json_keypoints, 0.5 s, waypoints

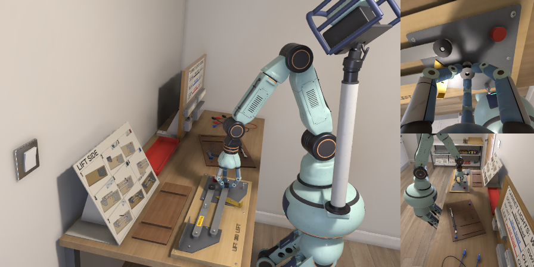R 324 122 55, 0 0 -100, -68 -74 0, 22, tips 0 -19 145, 17 8 145, -17 10 146. Base. Camera 247 1396 784, 15 -91 -38, -98 -20 9
{"arm": {"points": [323.9, 122.1, 175.2, 338.0, 137.6, 55.2, 309.6, 106.8, 55.2], "thumb": [0.0, -18.9, 145.4], "index": [16.9, 8.0, 145.3], "middle": [-16.5, 10.0, 145.7]}, "base": [0.0, 0.0, 0.000]}

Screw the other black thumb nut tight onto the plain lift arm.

{"arm": {"points": [322.1, 122.4, 174.5, 336.4, 142.8, 54.3, 307.3, 99.8, 54.7], "thumb": [0.0, -24.7, 145.9], "index": [22.0, 11.2, 145.5], "middle": [-21.2, 13.2, 145.9]}, "base": [-0.1, 0.1, 0.000]}
